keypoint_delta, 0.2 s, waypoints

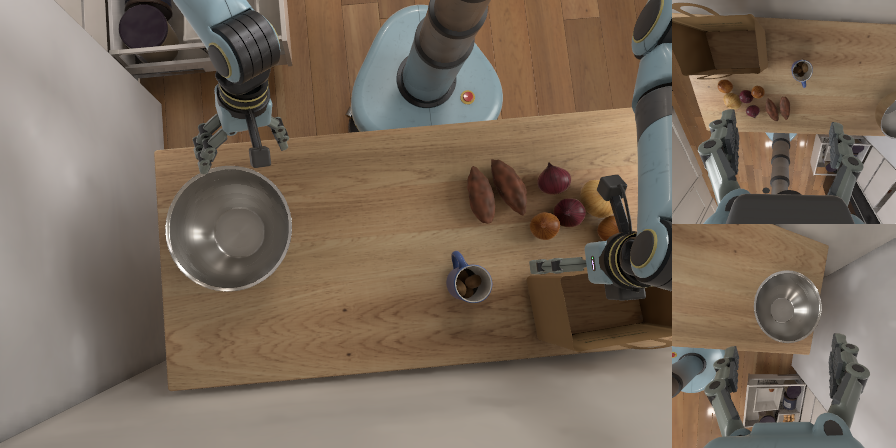R -148 812 187, -17 92 -34, -93 -27 -26, 104. L 350 778 16, 0 100 0, -100 0 -9, 104. Camera 1206, 0 100 9, 100 0 0

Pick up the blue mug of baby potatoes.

R499511500499499501500499501 L500511500
